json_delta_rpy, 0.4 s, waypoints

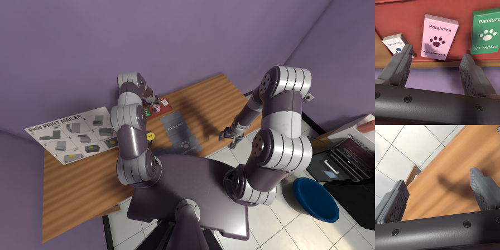R 330 -200 863, 0 0 -100, 0 100 0, 94. L 572 357 801, 32 10 -94, -32 95 0, 72. Base. Camera 7 11 1592, 47 7 -88, 15 -99 0

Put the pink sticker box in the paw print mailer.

{"right": {"position": {"x": 0.7, "y": -0.4, "z": -0.2}}, "left": {"position": {"x": 21.3, "y": 5.9, "z": -50.3}, "rotation": {"roll": 0.1, "pitch": 0.0, "yaw": -0.6}}, "base": {"forward": 0.2, "left": 0.1, "turn_left": 0.0}}
